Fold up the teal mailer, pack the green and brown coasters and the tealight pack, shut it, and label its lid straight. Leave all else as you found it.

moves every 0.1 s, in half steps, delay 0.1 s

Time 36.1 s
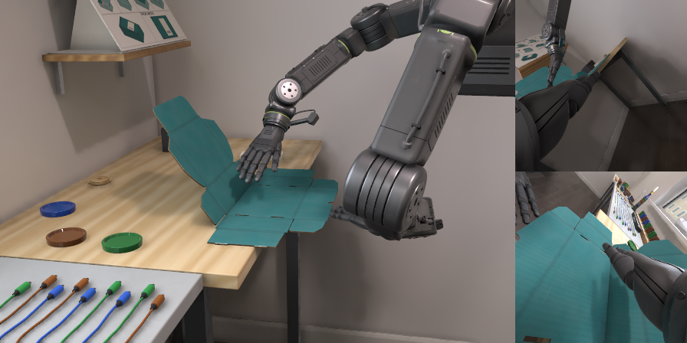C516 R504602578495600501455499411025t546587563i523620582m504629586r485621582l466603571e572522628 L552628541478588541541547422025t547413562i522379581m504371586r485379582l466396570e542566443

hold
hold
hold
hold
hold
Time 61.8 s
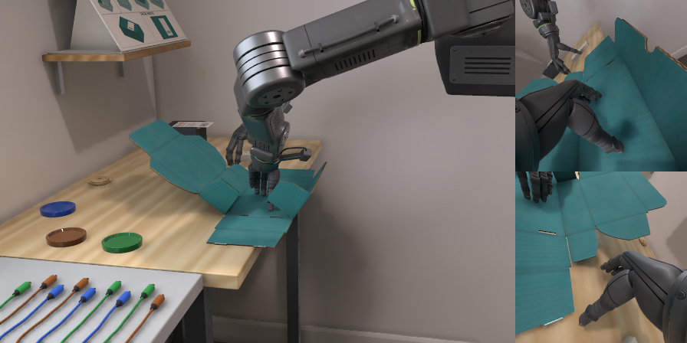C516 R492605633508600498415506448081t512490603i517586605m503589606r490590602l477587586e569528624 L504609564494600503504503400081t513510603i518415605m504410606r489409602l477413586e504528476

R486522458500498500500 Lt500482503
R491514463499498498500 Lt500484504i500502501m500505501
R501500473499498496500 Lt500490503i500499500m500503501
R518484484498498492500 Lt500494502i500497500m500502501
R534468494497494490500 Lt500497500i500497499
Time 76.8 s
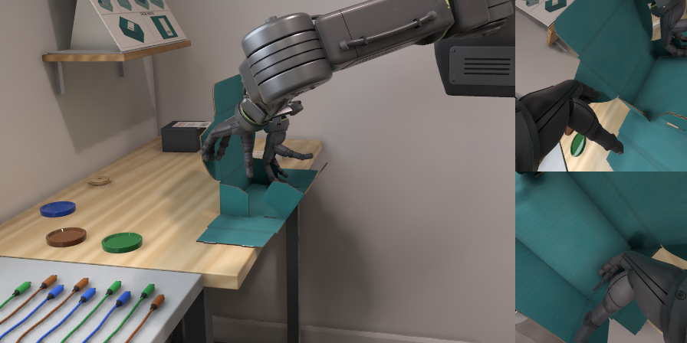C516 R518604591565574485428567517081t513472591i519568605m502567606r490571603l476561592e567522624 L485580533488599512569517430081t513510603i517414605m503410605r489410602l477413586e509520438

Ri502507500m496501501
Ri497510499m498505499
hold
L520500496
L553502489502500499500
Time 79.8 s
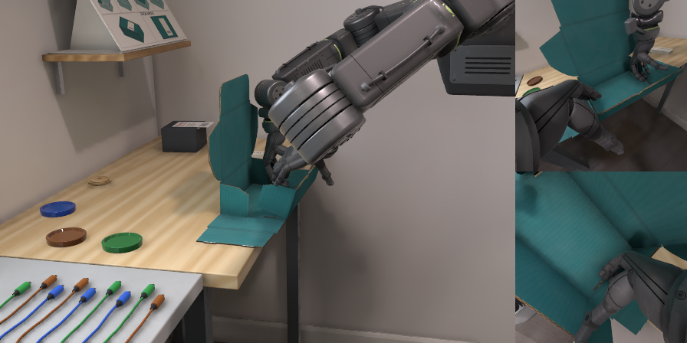C516 R518605591565574484428567517081t513472591i515567605m505568603r490568604l476561592e567522624 L522590538519587546591502458081t513510603i517414605m504410605r493402599l477413586e518539436

Ri502511500m500509503 L472518510499500496500r497513505
L474520510r497514505
Ri504503500m496500503 L474520510r496515505e491494511
Ri506504499m494500503 L479518508r496515504
Ri507506499m493499503 Lr496515504
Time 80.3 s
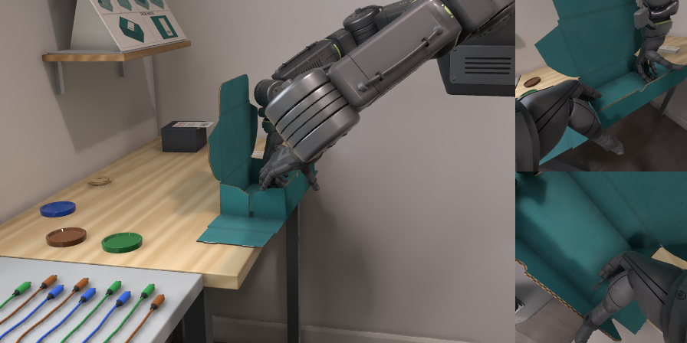C516 R518604591565574485428567517081t513472591i516568606m506569605r490568604l476561592e566522624 L515593540519587546591502458081t513510603i517414605m504410605r492406600l477413586e516538438

Ri506507499m492502502 Lr495514504
Ri503509500m493506501 L504512501
Ri498510500m495509500 L504512499498500494500
Lr495513504
Ri495501501m503504499 Lr494513504
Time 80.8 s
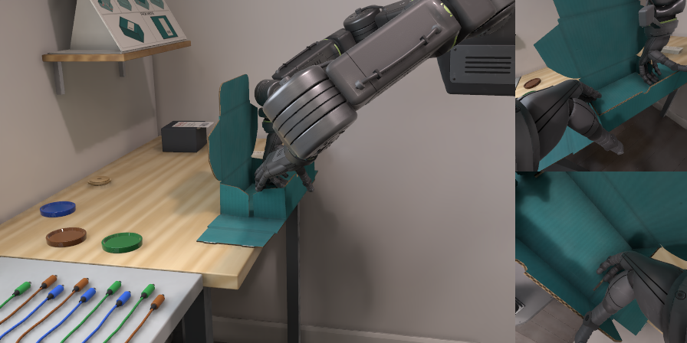C516 R518604591565574484428567517081t513472591i521569605m501567606r490568604l476561592e567522624 L513594541518587546591503458081t513510603i517414605m504410605r492409601l477413586e516538438

Ri492501501m505506498 L508512500498498492500r494514504
Ri492500501m507508497 L515512502498494492500
Ri493504501m506510498 L519512501r493514503
Ri498507500m504513500 L516512499498494494500r493516503
Ri502511499m501514502
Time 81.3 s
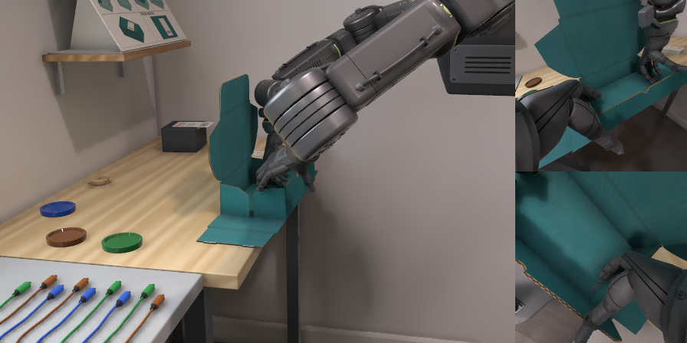C516 R518605591565574484428567518081t513472591i514566606m506568603r490568604l476561592e567522624 L514594541517587546591503460081t513510603i517414605m504410605r491406601l477413586e516539439

L508512500r494520505
Ri505504499m497501502 Lr495521505
Ri507505499m494500503 Lr495522505
Ri508506499m493499503 L510512499r495523505
Ri506507500m493501503 L516512499498494492500r495523505
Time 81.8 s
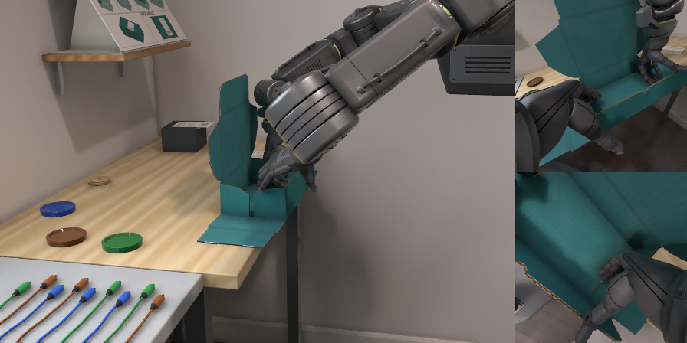C516 R518604591565574485428567517081t513472591i517568605m505569605r490568604l476561592e566522624 L514594541516587547592504461081t513510603i517414605m503410605r490405600l477413586e517539439

Ri502508501m494505502 L518512499r495524505
Ri496507501m495509500 Lr496525505
hold
Ri495502500m503504498 Lr497526504
Ri493503500m506506497 L508514500499498490500
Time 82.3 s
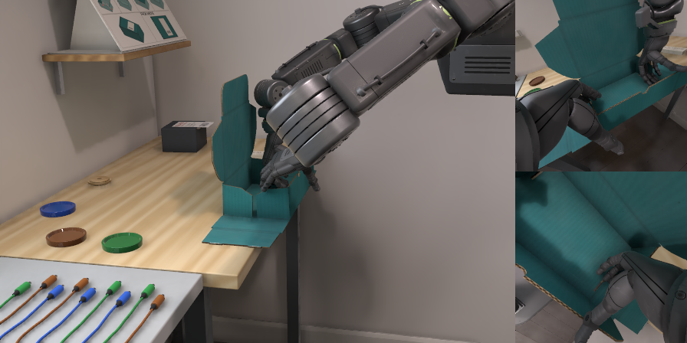C516 R518604591565574484428567517081t513472591i520568605m501567606r489568604l476561592e567522624 L515593541515587547593504463081t513510603i517413605m503410605r489407601l477413586e517540439

Ri493505500m507508497 Lr497526504
Ri494507500m507511498 L508514500r497526504
R502512501501500504500i498510500m504513500
R501518502505500517500i502512500m501513502 Lr497526504
R499518502505500524500e515496515 Lr497527504
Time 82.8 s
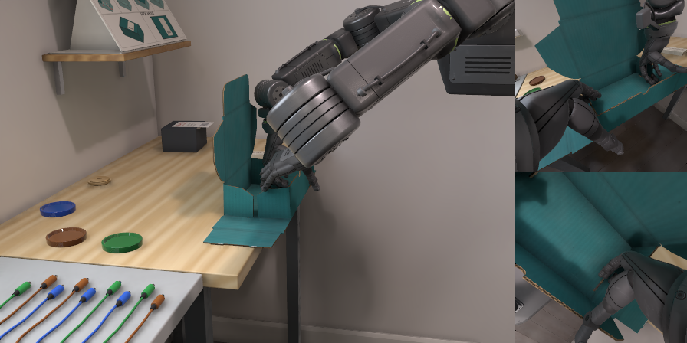C516 R518605591565575485427566518081t513472591i515567605m506568603r490568604l476561592e567522624 L515593541515587547593504463081t513510603i517413605m503410605r489408601l477413586e517540439

R501516502
Ri504510500m494504503
R499516502i507514499m493503503
Ri508513499m493504503 Lr498526503
Ri507515499m492509503
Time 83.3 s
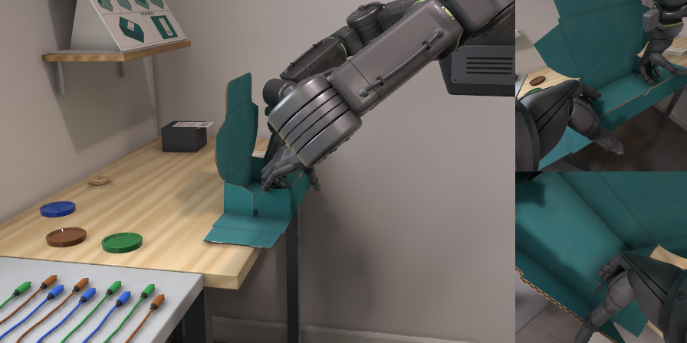C516 R517605591556582488421558519081t513469590i518564605m503565605r490567604l476561592e568520626 L516593541515587547593504463081t513510603i517413605m503410605r489409602l477413586e517541439

Ri504519499m493515502 Lr497526503
Ri500520499m494519501
L508504500t500506497i500493496m500495497r496520502l500494496
L508482500t500511494i501485492m500489493r496516501l500490492
L511474495495500497500t499515491i500484490m500488492r495503497l499487489
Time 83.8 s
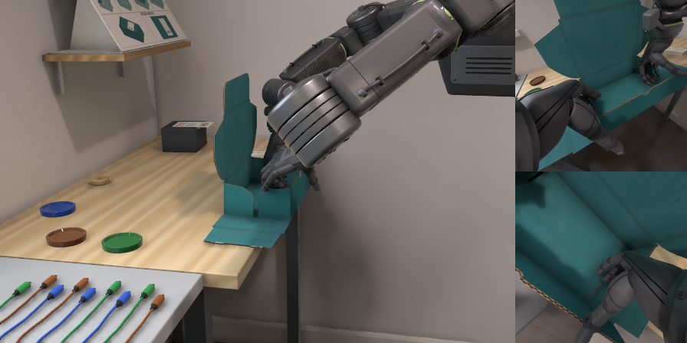C516 R517605591556581487421558519081t512469590i520566604m501565605r489567604l476561592e568520626 L516593541515587547593504463081t513511603i517412605m503409605r489411602l477411585e517540439

Ri495506501m504509500 L513478488495502510500t498515489i500482487m500484488r496493494l498487487
Ri492506501m507512499 L515496479492502523500t500510492i500488490r497487494e506500492
Ri492507501m508515499 L516516470491504534500r502483493
Ri493510500m508516499 L519530465488504539500t501502497r503486494
Ri496516499m505519500 L521538463489504541500r502489495
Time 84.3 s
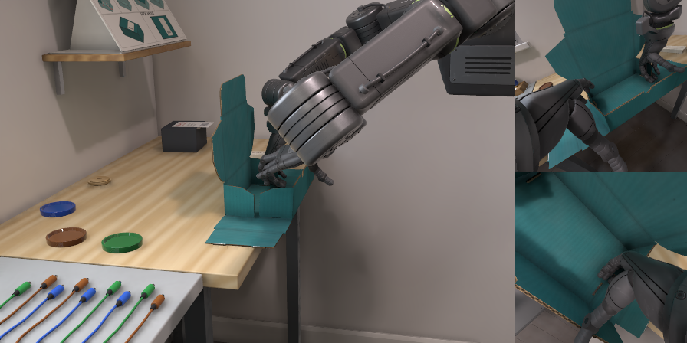C516 R517606591557581487421558519081t513468589i515564605m506567604r490567603l476561592e568520626 L518591537506590543592512462081t512530591i518390591m503390591r485405596l474396572e518540437

Ri500520499m500517501 L521540465489504541500r503490494
L519540465489504543500
L519542465487504543500
L519544465487504541500r501498499e537536490
L520548469488504539500e548542486
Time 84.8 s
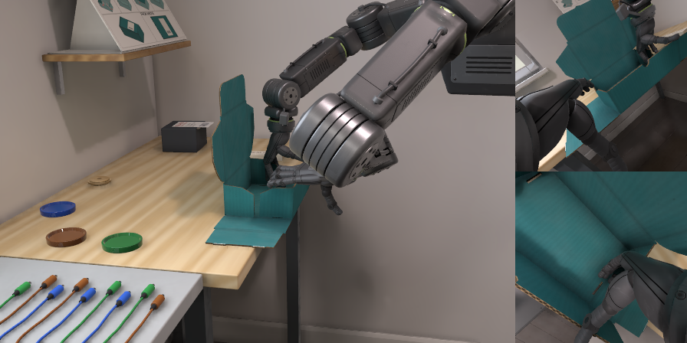C516 R517605591556582487421558519081t513469589i515565605m506569603r490568604l476561592e568520626 L521599528477591535582538457081t513531589i518390590m503389590r489390588l474396571e524547435

L522554469492504536500e559544481
L524570468493504527500e569546480
L529592469e574546483
L524610474497500505500
L510620483
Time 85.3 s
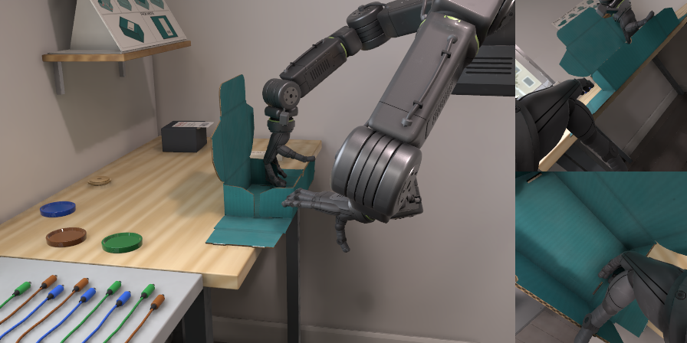C516 R517605591556582487421558519081t513469589i515565605m506569603r490568604l476561592e568520626 L525610521457585531570553452081t513531589i518390590m503389590r490389588l474396571e537556431

L500600492
L496560499
hold
hold
hold
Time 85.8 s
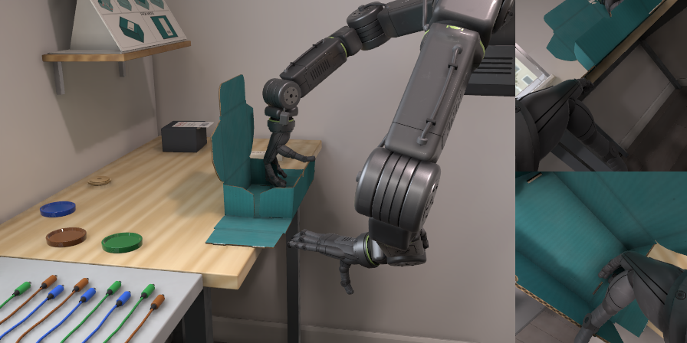C516 R517605591556582487421558519081t513469589i515566605m506569603r490568604l476561592e568520626 L527631518456584530569553452081t513531589i518390590m503389590r490389588l474396571e544563435

hold
hold
hold
L497500503
hold
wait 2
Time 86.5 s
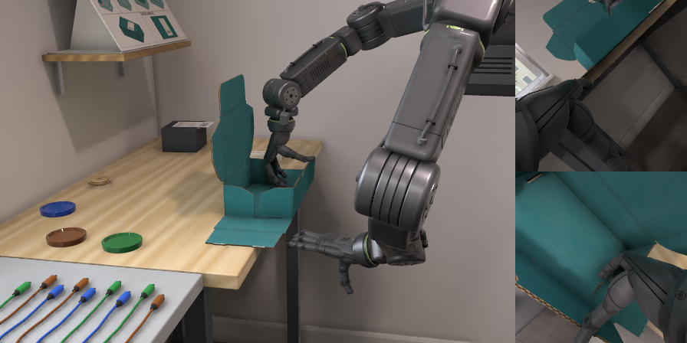C516 R517605591556582487421558519081t513469589i515566605m506569603r490568604l476561592e568520626 L527631518456585530569553451081t513531589i518390590m503389590r490389588l474396571e543563435

L483502507
L470502511500498500500
L458500514
L461500515500498500500
L472500510
L487496504
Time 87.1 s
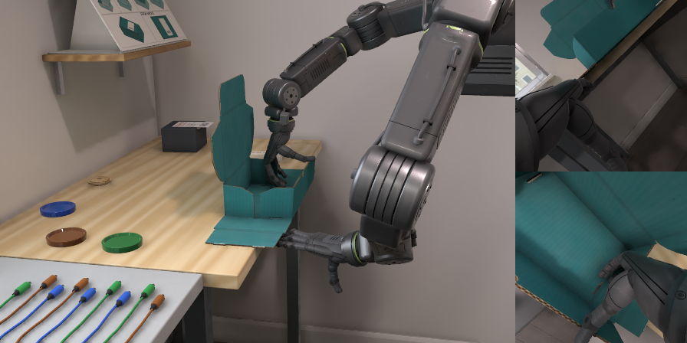C516 R517605591556582487421558519081t513469589i515566605m506569603r490568604l476561592e568520626 L521631520456585530570553452081t513531589i518390590m503389590r490389588l474396571e542563436

Ri506507500m495501503 L494472493496502495500
Ri509511499m493498503 L498448486492502488500e475462465
Ri509514498m493497503 L499430484485502477500
Ri509516499m493500503 L502426487479504471500m499499500
Ri505518499m494505503 L500426492477508469500
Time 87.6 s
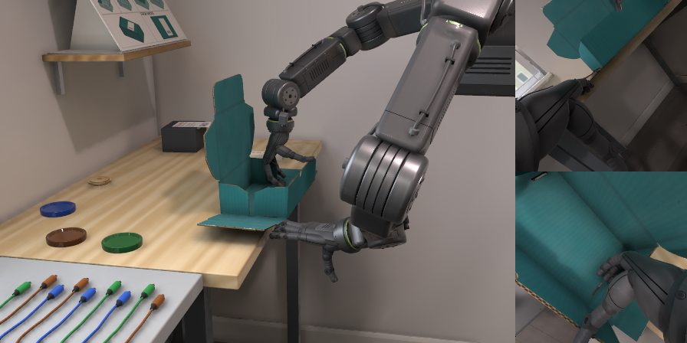C516 R517606591556582487420557519081t514468589i520566604m503565605r490567604l476561592e568520626 L519624518462589526573546450081t513531589i518390590m504391592r490389588l474396571e538557431

Ri500517500m495510502 L496430495477512469500m499496499
L491436492481524476500m499495498
L486440487485534484500m500495497
Ri494503501m505509497 L483444484488542489500m500495496
Ri492502501m507509496 L479446485489544491500
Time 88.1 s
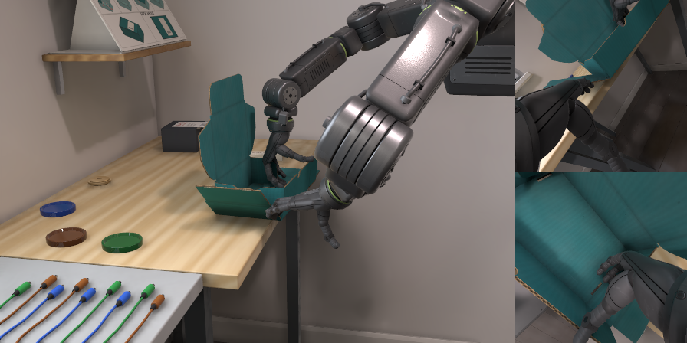C516 R517605591556582486420557519081t514469589i521568604m501565607r489567604l476561592e569520627 L519609515483598514572522434081t513531589i518390590m502391593r490389588l474396571e530544424

Ri492501501m507509496 L477442492489544491500
Ri494504501m506511498 L477436498491544492500e471420485
Ri497510500m502513501 L473432508492544494500
Ri501516500m498510503 L471432515490544495500m500502501r499497498
L472438527490544495500r499496497
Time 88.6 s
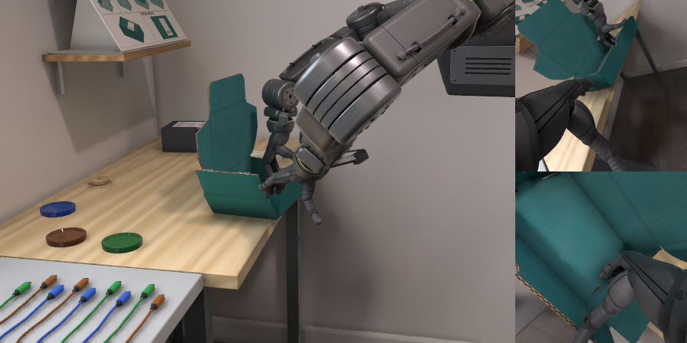C516 R517606591556582487420557519081t515468589i514564605m507569602r491567603l476561592e569520626 L515597513494599510547512412081t513531589i518390590m503387589r490392590l474396571e524526419

Ri505508500m496499503 L473448535490544495500
Ri508512499m494495503 L473458543489544497500r499496496
Ri509515499m494493503 L472464548489542499500r500497497
Ri510517499m494494503 L469472559491540498500
Ri506519499m494498503 L468486570494538500500
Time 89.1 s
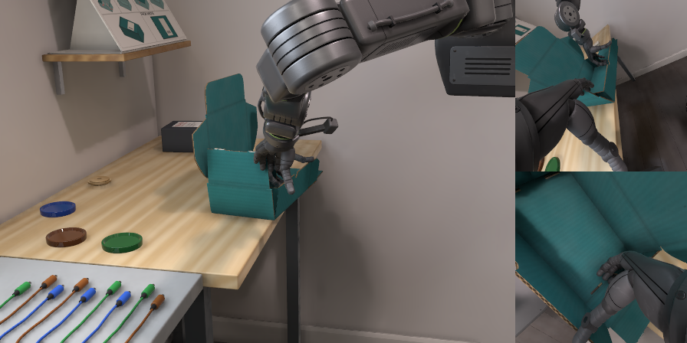C516 R517606591555582486420557520081t515469589i520566604m504566604r490567604l476561592e569520627 L509586520499600503515503401081t513531589i518390590m506390591r488390588l474396571e514514427

Ri500519499m493503503 L472506575496530499500r501497498e451482591
L481520572500520500500m496498499r502496498e462500586
L488520551r501497499
Ri493504501m502508497 L494510529502504501500m495494496r502495497
Ri493502501m503509496 Lm494491494
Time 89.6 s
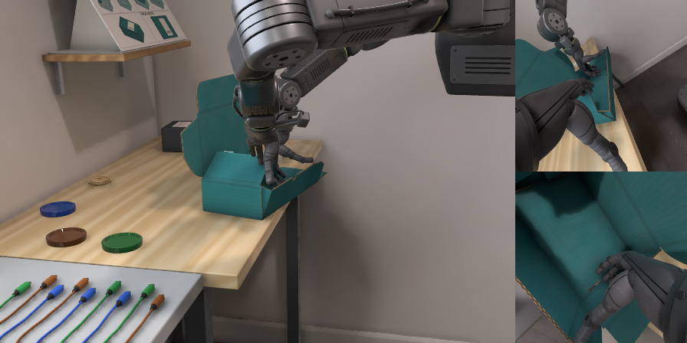C516 R516605591554582484420557519081t513471591i522568604m502566606r489567604l476561592e570520627 L504587533500600499493499400081t513531589i518390590m508396595r489393589l474396571e505511444

Ri492500501m503509496 L499498511500500500500m494489493r502492495
Ri493502501m499511498 L500498508m493489493r502492495
Ri494506501m495513502 Lm493489492r503493496
Ri497512500m492508503 L499498504t500498503i500505504m494498500r503498500l501503503
Ri505509500m496497504 L496500487t500492507i500511508m497507506r503507507l502508508
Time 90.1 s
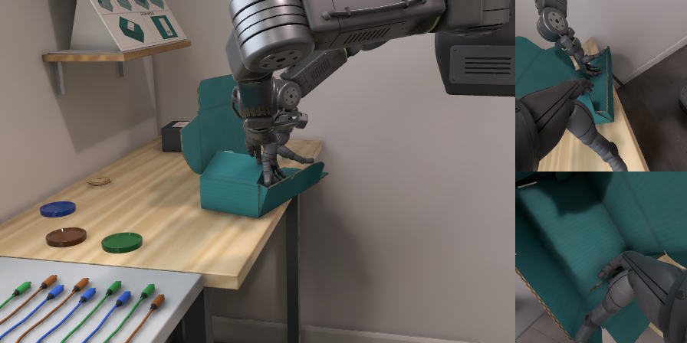C516 R517606591555582485420557520081t513472591i514563605m506570601r490567603l476561592e569520627 L504587534500600500493500400081t513531589i518390590m506392593r487389587l474396571e504511445

R506514500502498493500i508513499m495492503 L492498465t500488509i500514510r503511509l502511510
R508512500502498491500i509513499m494491503 L495500445t500490507i500514509m498499498r503513509l501512509
R508512498i510515499m495491503 L501498437i500512507r501515509l500505504
R507512496499496490500i509519499m494493503 L521490436499498498500t500497502i500507504m500495496r500509505l499503502
R507512494499496490500i504518499m494497503 L539484439501496498500t500496502i500504502r500506503
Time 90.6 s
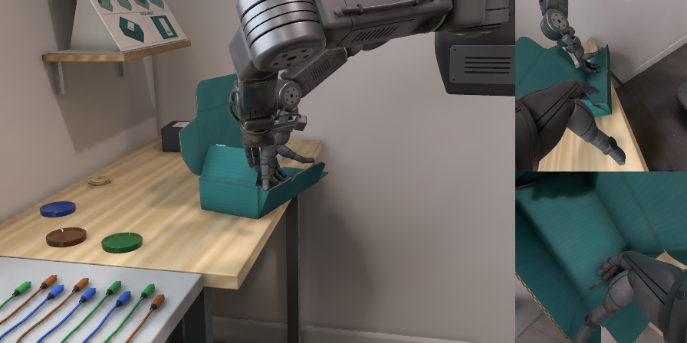C516 R517606592555582485420557520081t513472591i520566604m504566605r490566604l476561592e570520627 L503587526500600500493500400081t513519599i518407602m504394595r490403598l477412586e508510437

R507512494499496490500i498518499m493502502 L538484460504484491500t500495503r500504502
R507512494501496489500i493517499m492506501 L527488484506474486500i500502501m500501501r500499500l500497498
R507514494501494489500i492515499m493509499 L516492504507466481500t500493502i500507503m500505503r500499500l500498499e509504487
R507514496501494489500 L512494513508464479500t500499500i500501500m500502502r500501500l500500501
R507514496503494489500 L511494518508462479500t500498501i500498499m500507505
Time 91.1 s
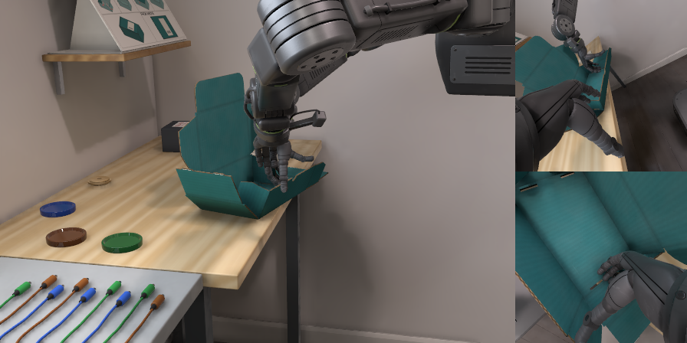C516 R517605591556581482422559519081t513472591i519570605m502568606r489567604l476561592e569521627 L510583519506600504507504400081t513512602i518413605m504394595r489408601l476410584e514510427

R508514498503494489500 L510492522508462479500m500510508r500502501
R508514498503494489500 L511492524509462481500m500512508
R508514498503494489500 L511492524509462481500t500494502i500502501m500504502
L511494524509462481500t501473504i499514504m500504499
R508514498503494489500 L511494524509462481500t500499500i500499500m500503501
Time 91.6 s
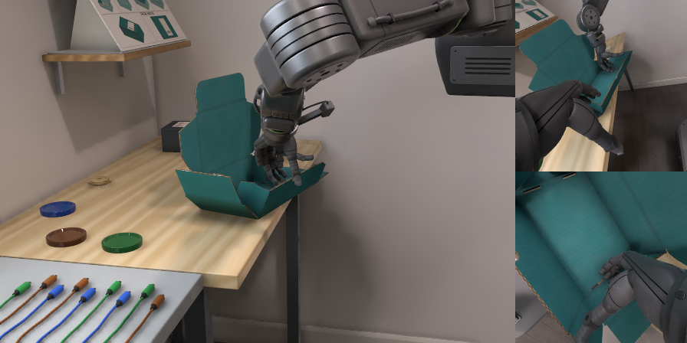C516 R517605591558579481423561517081t513472591i517571604m502570605r489568604l476561592e569521627 L512582523518597513534506406081t513511603i518411604m504405603r490410602l476412586e515514426

R508514498503494489500 L511494524509462481500t500486502i500507502m500510504
R508514498503494489500 L511492524509462481500t500515497i500492498m500503503
R508514498503494489500 L511492524509462481500
R508514498503494489500 L511492524509464481500
R508514498502494487500 L513494525511464480500
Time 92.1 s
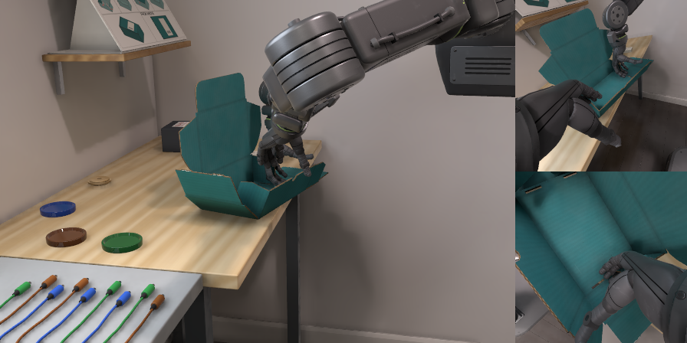C516 R517604591560578480424563517081t513472591i516573604m502572605r489568604l476561592e569521627 L515580529527593526561505421075t513502606i517416606m504412605r490410602l476412586e516521426

L513494523509464481500
L509496516507474488500
hold
hold
hold
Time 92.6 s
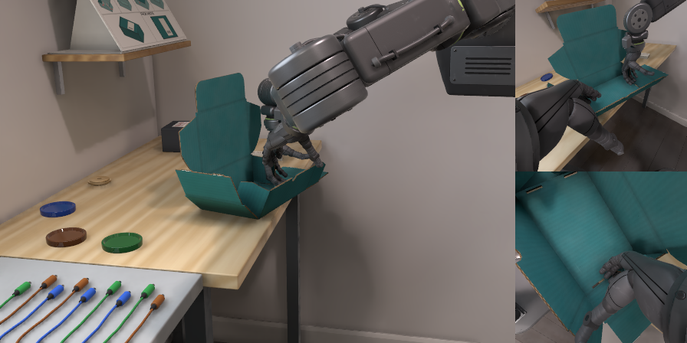C516 R517604591561576479425564516081t513472591i516574604m502573605r489568603l476561592e569521626 L517578534531587539579500438081t513510603i517413605m504410605r490410602l476412586e517527428

hold
hold
hold
L501500498
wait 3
L463512517500502500500e483492521
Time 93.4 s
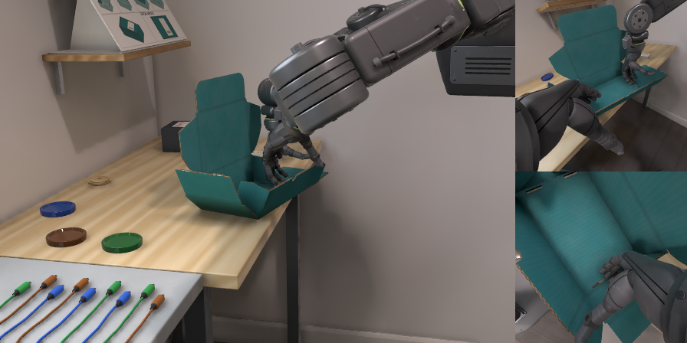C516 R517604591561576480425564516081t513472591i516574604m502573605r489568603l476561592e569521626 L518578533530587540579500439081t513510603i517413605m504410605r490410602l476412586e518527427

L430526533
L423536537500502500500
L443542527
L470542513
L487540506500500500500
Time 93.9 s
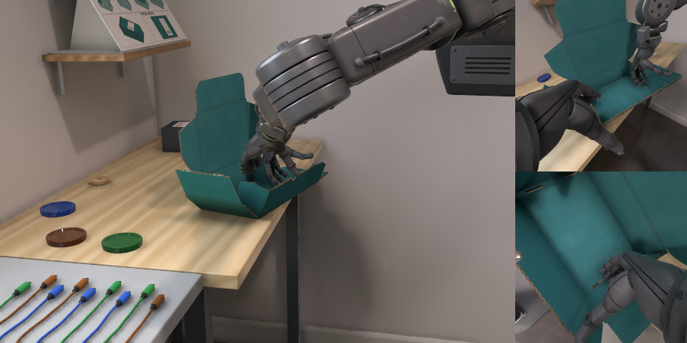C516 R517604591561577480425564516081t513472591i516574604m502573605r489568604l476561592e569521626 L506585539531587539578500437081t513511603i517413605m504410605r490410602l476412586e513527434

L493536504
L491532505
L482526509
L477522513
L471520517
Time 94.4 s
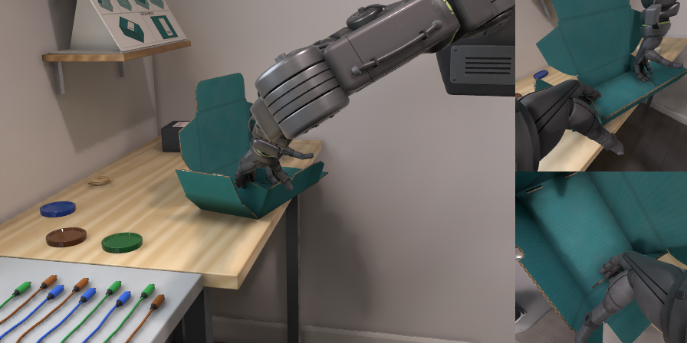C516 R517604591561576480425564516081t513472591i516574604m502573605r489568604l476561592e569521626 L503592540531587539578500437081t513511603i517413605m505410605r489410602l476412586e513531437

L476520517m498501500
L494514508500492500500
L516508499500486500500
L532502495500482500500m497502500
L538502493500480500500m497504501r502501500
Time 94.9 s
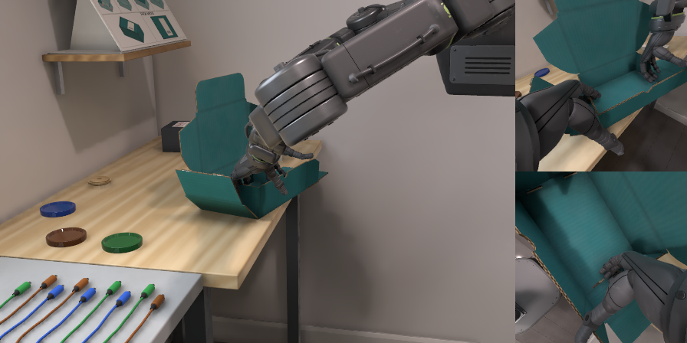C516 R517604591561576480425564516081t513472591i516574604m502573605r489568604l476561592e569521626 L500595543530587540580500440081t513511603i517413605m505408604r489409602l476412586e513534440

L540504493499480498500
L540504495499480498500m496506502r503504501
L540506495499480496500m495508502e518526497
L541508497499480496500r503506501e517526501
L543510496498480494500m495511503r504507502e516528504
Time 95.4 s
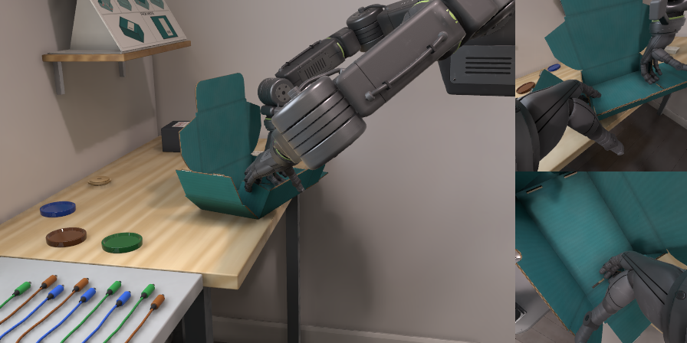C516 R517604591561576480425564516081t513472591i516574604m502573605r489568604l476561592e569521626 L509594542521587545589502454081t513511603i517412605m507405603r488406601l476412586e518541437

L541512497498480494500m494512503r504508502e516530506
L529512498498486494500m492512503r504509503
Lm491510502r504511503
Lm490505501r505512504
Lr506513504
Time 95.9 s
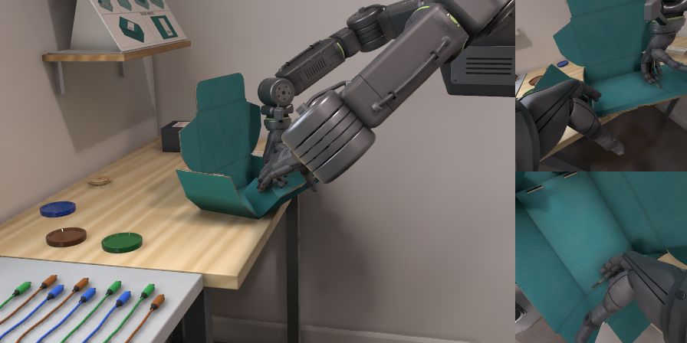C516 R517604591561576480425564516081t513472591i516574604m502573605r489568604l476561592e568521626 L514594541515587547593503463081t513511603i518412605m507415606r487405600l476412586e521546437

Lm490501500r506513504
L500510500m489499500r507514503
L490508501500506492500m490498500r507515503
L477504500500512492500m490497499
L469502501498518492500m489496499r508516504
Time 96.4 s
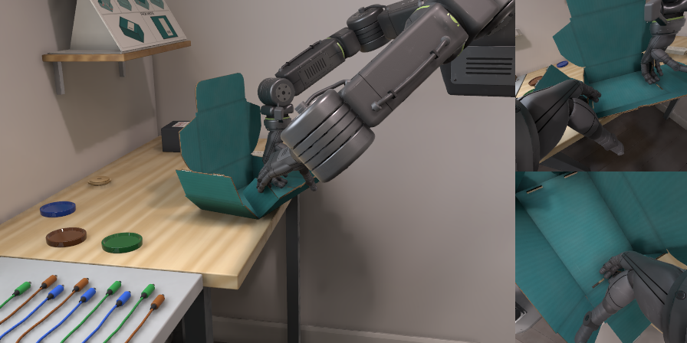C516 R517604591561576480425564516081t513472591i516574604m502573605r489568604l476561592e568521626 L513593541516587546592503462081t513511603i517412605m506416607r486407601l476412586e521545438

L465502502498520492500m489495498l500499500
L466502504500520494500m488496498r508515503
L464504506501520496500m488496498r509514503
L464506506501520496500m488496498l501500500
L465506508501522496500r511511502
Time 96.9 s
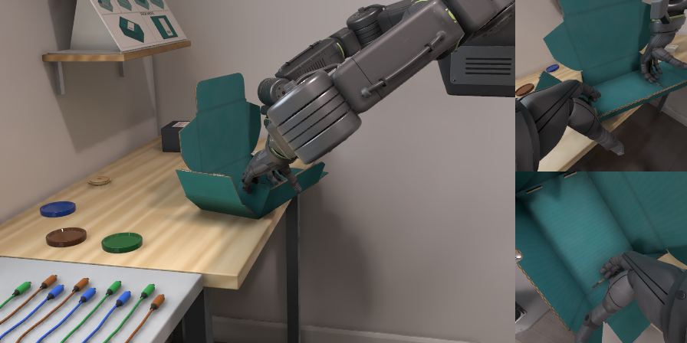C516 R517604591561576480425564516081t513472591i516574604m502573605r489568604l476561592e569521626 L506594541524587542586501449081t513511603i517412605m504413606r485413603l475412586e517539437

L465508508503520497500m489495498
L467508509503518497500r512506501
L477506507502512499500m490497498r511503500
Lr512499499
Lr512497499
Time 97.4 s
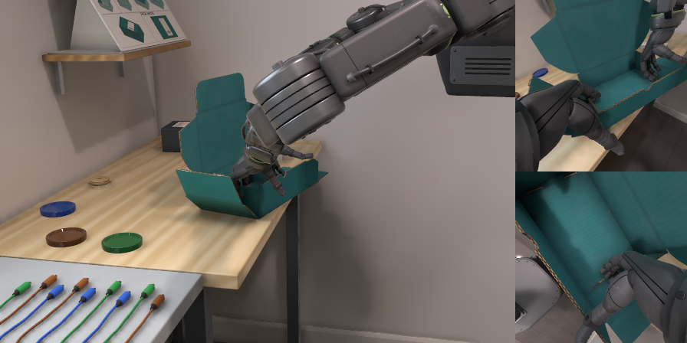C516 R517604591561576480425564516081t513472591i516574604m502573605r489568604l476561592e569521626 L499596542531587538579499438081t513511603i517412605m502411606r487422605l476412586e512534440

Lm491496498r513494498
Lr513492498
R506516498504496491500 Lr514490497
R504514499504506491500 Lm491496498r515488496
R501512498504518491500 Lr515486495
R499512498504524491500 Lm491498498r516485494
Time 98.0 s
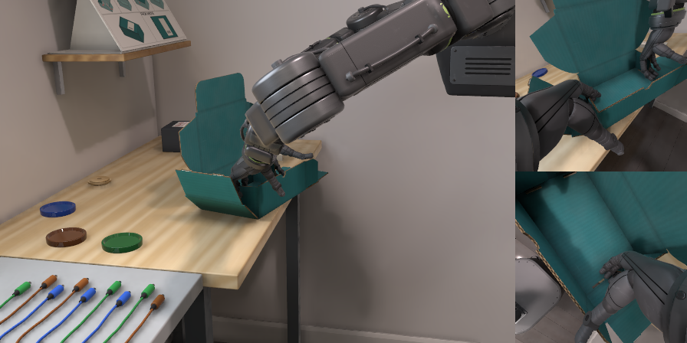C516 R517604591561576478426565517081t513472591i516574604m502573605r489568604l476561592e569521626 L499596542531587538578499438081t513511603i517412605m503409605r487420604l476412586e512533441

R499512498504528491500i503495501m502496501 Lm491500498r517485494
R498514499504528491500i505492501m504494501 L499496504m491502499r518486494
R496514499505528488500i506490501m504492501 Lm491504500r519487493
R498510499504518491500i505492501m503494501 Lm490506501r519488493
Ri500501500m501500501 Lm489508501r519489493
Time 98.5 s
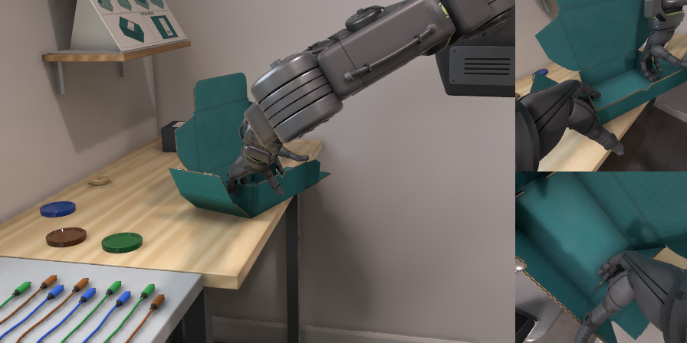C516 R516605590557575467434566535081t513472591i520566606m505566605r490568603l476561592e568522625 L499595542531587538579499438081t513511603i517412605m505403603r488412603l476412586e512533441

R502506499499502496500i497505500m498507501 Lm489510502
Lm489512502r519490493
Ri496507499m497509499 Lm489513502r520490493
Ri495511499m495512498 Lm489515502
Ri495514498m493512498 Lm489515503r520491494
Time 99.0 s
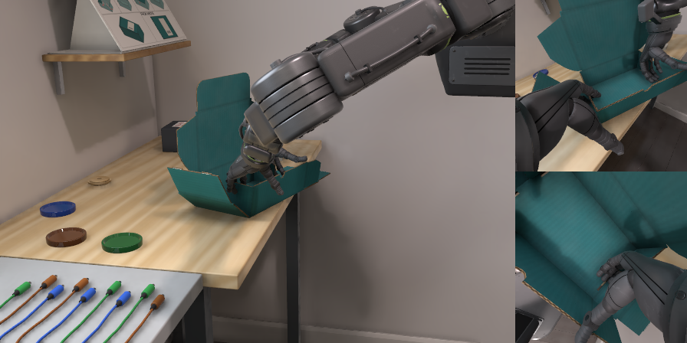C516 R515605590558574465436567538081t513472591i519565606m505564606r491568603l476561592e567522625 L499595543530587538579500438081t513511603i517412605m505403603r488410602l476412586e512533441

Ri496516498m492515499 Lm489515503
Ri499518498m492518500 Lm488516502
R502508506i503517499m494518500 Lm488516502r520494495
Lm488516502r519495495
Lm488516502r519496495
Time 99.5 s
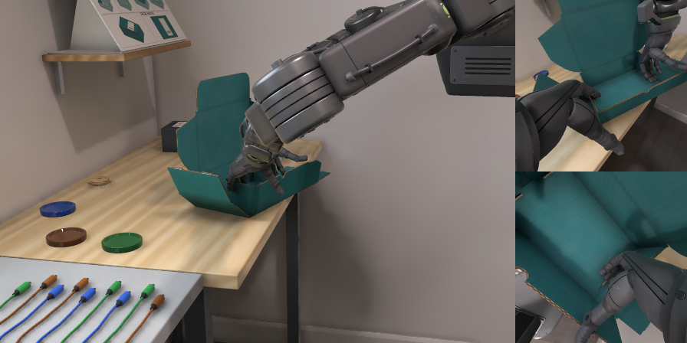C516 R516604589558573464436568537081t513472591i515569604m502569604r490568603l476561592e567522625 L499595543530587539578501438081t513511603i517412605m505407604r489406601l476412586e512533441

Lm488517501r519497495
Lr519497496
L502496499r519497496
L504476499m487516501
L502458501499502498500r519497496e489468497
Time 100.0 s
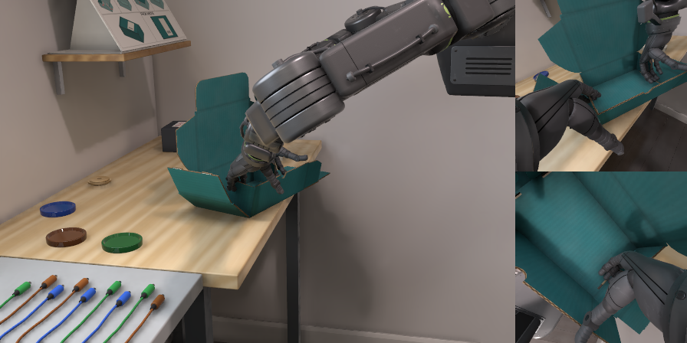C516 R516604589558574465437568537081t513472591i516570604m502569604r490568603l476561592e567522625 L499594543530587539578501438081t513511603i517412605m505410605r489408601l476412586e512533441

L498448507500506500500r519497496
Ri501499501m502500501 L495452512499512504500m489506499
Ri501498502m503499502 L493468512498524509500m492498499r510504500
Ri501497502m504499503 L494486516496532514500m500489499r499506502
Ri500500502m504502503 L492494521495538518500m503487499r496506503
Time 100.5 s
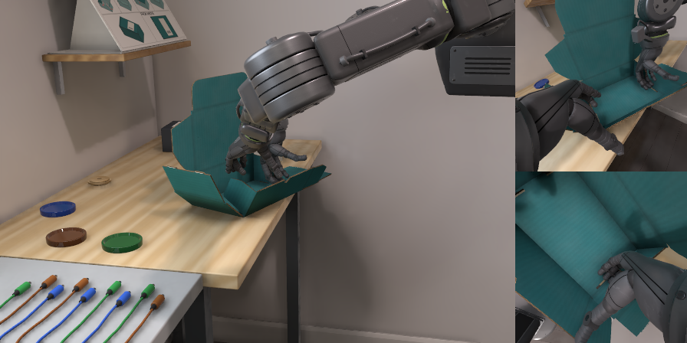C516 R515604590557574465436567538081t513472591i518568605m504568605r490568604l476561592e567522625 L498585544531588536574502433080t513511603i517412605m500424607r495403599l476412586e509526441

Ri500504501m502506502 L492496521495538520500r496506502
Ri499508499m499510500 L490496522495538520500m503493499r497505502
L492498521495538518500m502497499r498502501
L492498521495538518500
Ri500504499m497505499 L490498522493538521500e480454554
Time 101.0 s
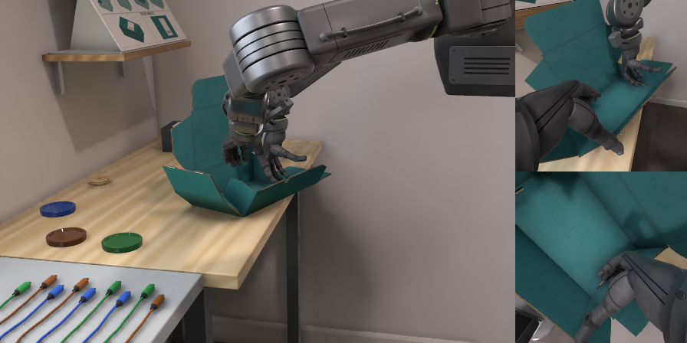C516 R515605590557574465436567538081t513472591i517567606m505566606r491568603l476561592e567522625 L496585548526593524550508414081t513511603i517412605m504411606r489410602l476412586e504517449

Ri501507499m496507498 L490500522493538521500
Ri501509499m494510498 L490500524493538521500
Ri502511499m492513499 L492500521495538518500m499500500r501500500
Ri502513500m492516500 L492498521495538518500
Ri502511501m492516501 L494498523495538518500
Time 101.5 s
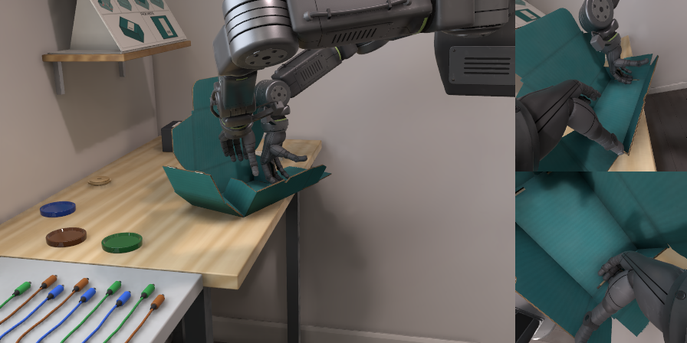C516 R515605590558574465436567537081t513472591i517568604m503567603r491568603l476561592e567522625 L493585553518598513522509403081t513511603i517412605m504410605r489410602l476412586e501512459

L494500523495538520500
L493502521495538520500
Ri500502500m503501501 L493504519495538520500
Rm505501502 L495506520495538518500
Ri499504499m506502502 L495510524495536518500e501510539
